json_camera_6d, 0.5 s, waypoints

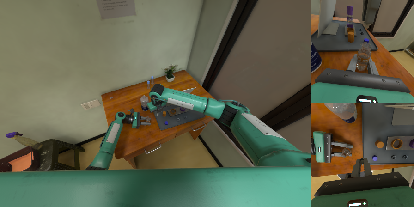R 11 68 779, 0 62 79, 89 -36 28, 11. L -47 136 852, 94 16 30, 6 79 -61, 30. Base. Head -1 52. Camera 776, 0 -62 -79
{"right": {"position": [0.011, 0.068, 0.779], "rotation": [-0.460, -0.699, 0.549, 0.888, -0.363, 0.281], "gripper": 0.011}, "left": {"position": [-0.047, 0.136, 0.852], "rotation": [0.332, -0.589, -0.737, 0.056, 0.792, -0.608], "gripper": 0.030}, "base": [0.000, 0.000, 0.000], "head": [-0.019, 0.903]}

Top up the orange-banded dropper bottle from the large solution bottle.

{"right": {"position": [-0.058, 0.068, 0.767], "rotation": [-0.671, -0.580, 0.462, 0.742, -0.531, 0.409], "gripper": 0.008}, "left": {"position": [-0.047, 0.136, 0.852], "rotation": [0.332, -0.589, -0.737, 0.056, 0.792, -0.608], "gripper": 0.024}, "base": [0.000, 0.000, 0.000], "head": [-0.019, 0.902]}
